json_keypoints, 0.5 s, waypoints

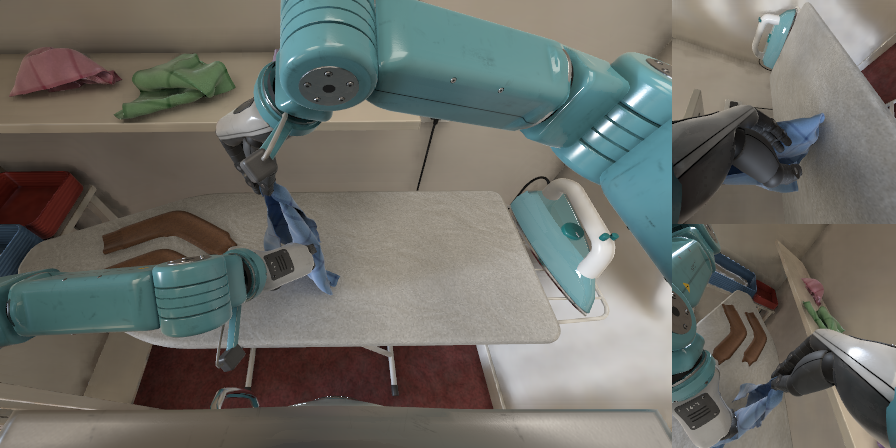R 383 97 1166, 0 0 -100, 60 80 0, 0, tips 15 40 125, 21 49 125, 5 49 127. L 348 87 993, 42 22 -88, -46 89 0, 31, tips 15 -24 124, 21 -70 126, 4 -70 125. Base. Head 0 54. Camera 110 0 1457, 58 0 -81, 0 -100 0
{"right": {"points": [382.8, 97.6, 1285.7, 377.1, 89.4, 1165.7, 389.1, 105.4, 1165.7], "thumb": [14.5, 40.3, 125.1], "index": [20.9, 48.9, 125.2], "middle": [5.3, 48.7, 126.8]}, "left": {"points": [297.1, 60.2, 1098.4, 336.1, 109.5, 993.0, 359.8, 63.9, 993.0], "thumb": [15.1, -23.6, 124.0], "index": [21.0, -70.0, 125.7], "middle": [4.0, -69.9, 125.3]}, "base": [0.0, 0.0, 0.000], "head": [-0.001, 0.950]}

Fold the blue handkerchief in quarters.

{"right": {"points": [382.8, 97.6, 1285.8, 377.1, 89.4, 1165.8, 389.0, 105.4, 1165.8], "thumb": [18.8, 73.9, 108.4], "index": [18.6, 29.4, 115.3], "middle": [4.9, 35.5, 119.1]}, "left": {"points": [318.1, 66.5, 1092.6, 351.1, 118.2, 986.2, 378.8, 74.1, 986.1], "thumb": [15.2, -23.4, 124.0], "index": [20.7, -70.5, 125.3]}, "base": [-0.1, 0.7, 0.000]}
